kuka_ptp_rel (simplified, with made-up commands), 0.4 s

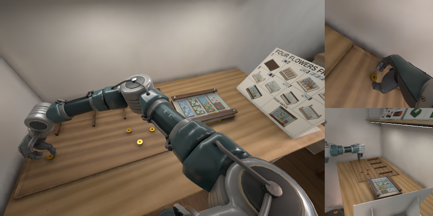R joints 85 6 -99 69 89 -43 0, 592 187 45, -1 0 -100, 44 90 0, 39, tips 15 20 124, 24 74 125, 6 74 125, -10 40 66, -21 39 59. Torso joints 636. Base. Head -38 46. Camera 118 -51 558, 54 -43 -72, -61 -79 0

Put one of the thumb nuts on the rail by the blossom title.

PTP_REL {A1 -1.41, A2 -0.35, A3 -1.53, A4 -1.19, A5 0.02, A6 2.07, A7 -0.85}
GRIP(30.9)
SET_thumb({thumb_x -0.2, thumb_y 5.1, thumb_z 0.0})
SET_index({index_x 0.0, index_y -4.0, index_z 0.0})
SET_middle({middle_x 0.0, middle_y -4.5, middle_z 0.0})
SET_torso({t1 -0.9})
